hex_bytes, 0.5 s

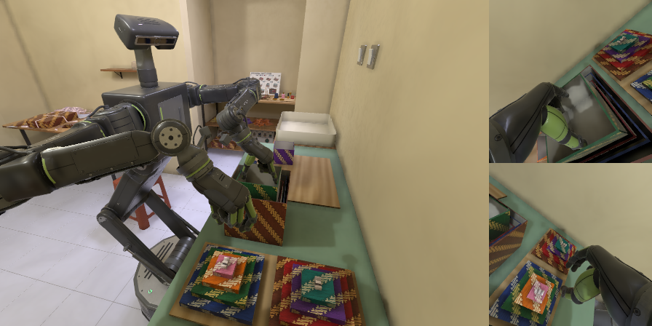R -28 344 366, -1 100 0, 97 1 -25, 38, tips 15 20 124, 24 74 126, 6 73 125, -10 40 66, -22 39 60. L 53 394 625, 1 100 2, -97 0 25, 67, tips 15 9 123, 15 -102 125, 6 -44 75, -10 -40 66, -21 -38 55. Base. Camera 581, 0 47 88, 100 0 0

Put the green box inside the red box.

8008008008008008009B58008008008008008008008008008008008008008008008167FAB4980080080037A800800800800800800800800800800800800800800800800800800
